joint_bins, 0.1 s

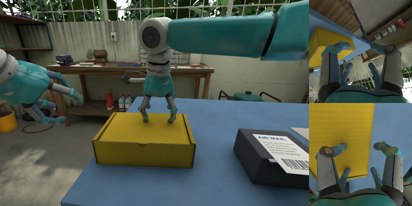R joints 76 13 -63 64 60 -88 110, 549 -12 91, 20 -1 -98, 65 -75 14, 82, tips 0 -48 123, 47 0 123, 0 48 123, -49 0 122. L joints 82 72 -96 130 32 -51 9, 483 223 147, 67 -22 -71, 12 98 -18, 65, tips 0 39 123, 39 0 123, 0 -39 123, -39 0 123. Torso joints 465. Base. Head 0 22. Camera 168 0 275, 93 0 -38, 0 -100 0

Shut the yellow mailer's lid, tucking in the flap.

128 128 128 128 128 128 128 170 128 128 128 128 128 128 128 128 128 128 128 129 128 128 128 128 128 128 128 130 128 128 128 128 128 128 128 128 128 128 128 128 128 128 128 128 128 128
